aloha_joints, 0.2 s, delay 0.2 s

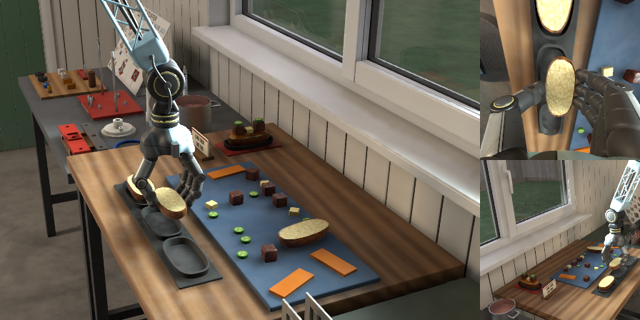R joints -8 42 -10 113 16 26 -10, 660 -2 80, 0 0 -100, 100 -6 0, 52, tips 0 -38 176, 30 35 178, 0 37 178, -30 36 178. Torso joints 574. Base. Camera 126 -1288 800, 44 79 -42, 87 -49 0
[-0.135, 0.740, -0.174, 1.974, 0.279, 0.447, -0.183, 0.34, 0.000, -0.038, 0.176, 0.030, 0.035, 0.178, 0.000, 0.037, 0.178, -0.030, 0.036, 0.178, 0.574, 0.000, 0.000, 0.000]

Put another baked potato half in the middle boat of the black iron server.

[-0.151, 0.739, -0.169, 2.019, 0.288, 0.415, -0.164, 0.24, 0.000, -0.033, 0.174, 0.030, 0.032, 0.177, 0.000, 0.035, 0.178, -0.030, 0.034, 0.177, 0.574, 0.000, 0.000, 0.000]
